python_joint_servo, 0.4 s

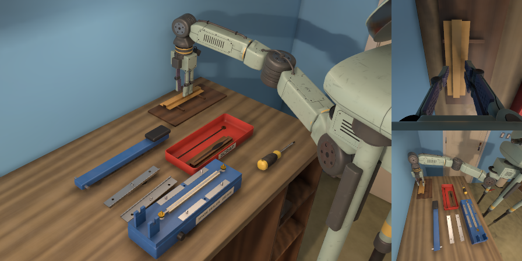R joints 17 100 -88 46 95 -99 -77, 902 78 56, 0 0 -100, -96 -29 0, 34. Torso joints 605. Base. Camera -232 771 793, 68 -46 -57, -53 -84 4
arm.servo_j([0.293, 1.742, -1.529, 0.803, 1.666, -1.719, -1.343])
arm.gripper.move(0.034)
torso.move(0.605)
base.move(0.000, 0.000, 0.000)

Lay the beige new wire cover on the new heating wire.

arm.servo_j([0.306, 1.712, -1.530, 0.834, 1.651, -1.694, -1.328])
